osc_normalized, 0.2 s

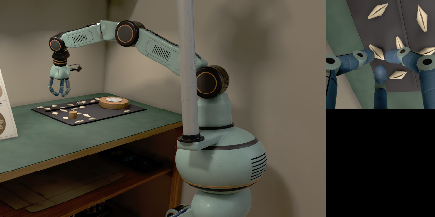R 677 139 77, 20 -18 -96, -64 72 -27, 17, tips 0 -18 145, 14 8 144, -13 8 144. Base. Camera -804 1252 518, 60 -76 -25, -77 -63 9

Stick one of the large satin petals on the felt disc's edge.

[0.049, 0.093, -0.002, -0.053, -0.008, 0.126, 0.59, 0.000, 0.000, 0.000, 0.000, 0.000, 0.000, 0.000, 0.000, 0.000, 0.000, 0.000, 0.000]
